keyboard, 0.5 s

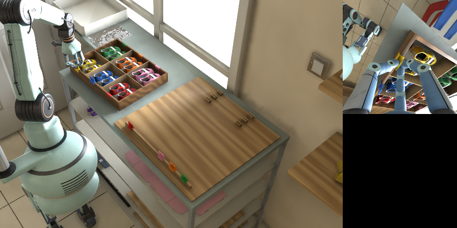R -455 1245 1560, 10 100 0, 73 -7 68, 3, tips 0 -11 146, 7 6 146, -6 6 146. Base. Camera 2144, 1 71 70, 100 -1 0

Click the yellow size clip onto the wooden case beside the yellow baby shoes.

> z12 thumb 0 -9 2 index 10 6 2 middle -11 8 2
